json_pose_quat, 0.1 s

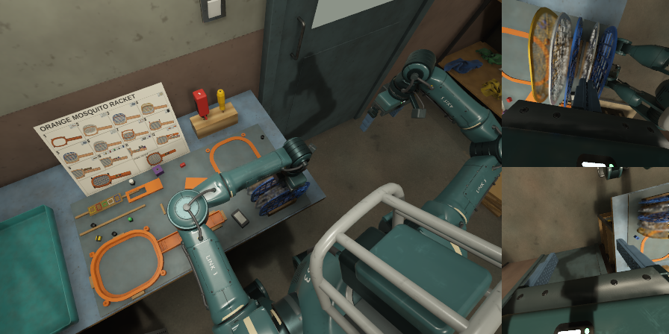R 382 -398 325, 0 0 -100, 0 100 0, 110. L 381 -72 189, 3 0 -100, -100 1 -3, 1. Base. Camera 137 214 989, 38 -25 -89, -48 -87 3
{"right": {"position": [0.382, -0.398, 0.325], "rotation": [0.000, 0.000, 1.000, 0.000], "gripper": 0.110}, "left": {"position": [0.381, -0.072, 0.189], "rotation": [0.011, -0.704, 0.710, -0.010], "gripper": 0.001}, "base": [0.000, 0.000, 0.000]}

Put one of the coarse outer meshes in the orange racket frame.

{"right": {"position": [0.381, -0.398, 0.325]}, "left": {"position": [0.380, -0.072, 0.208], "rotation": [0.011, -0.703, 0.711, -0.010], "gripper": 0.000}}
